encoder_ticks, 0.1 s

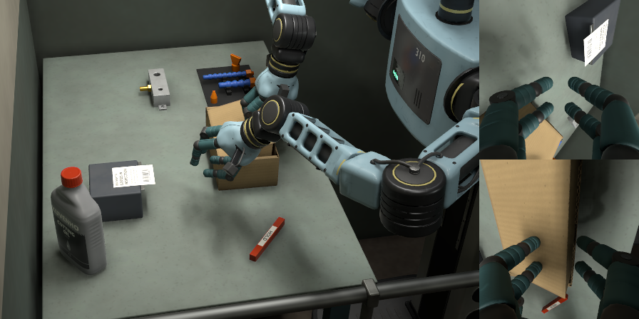R joints 114 36 -106 127 -88 78 93, 387 -82 101, 21 -2 -98, -97 6 -22, 43, tips 19 -30 131, 19 29 131, -19 29 131, -19 -31 131. L joints 90 41 -95 115 -123 49 58, 530 9 102, 54 -47 -70, 66 -28 70, 17, tips 19 18 130, 19 -15 130, -19 -15 130, -19 15 130. Torso joints 621. Base. Camera 761 1170 1001, -20 -77 -60, -97 23 2
3347,2456,839,3489,1047,2935,3103,43,19,-30,131,19,29,131,-19,29,131,-19,-31,131,3072,2514,963,3352,644,2603,2714,17,19,18,130,19,-15,130,-19,-15,130,-19,15,130,621,0,0,2048

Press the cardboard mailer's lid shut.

3309,2455,855,3412,1150,2951,3012,41,19,-28,131,19,29,131,-19,29,131,-19,-29,131,3026,2404,950,3281,377,2713,2913,25,19,21,132,19,-21,132,-19,-21,132,-19,21,131,621,0,0,2048
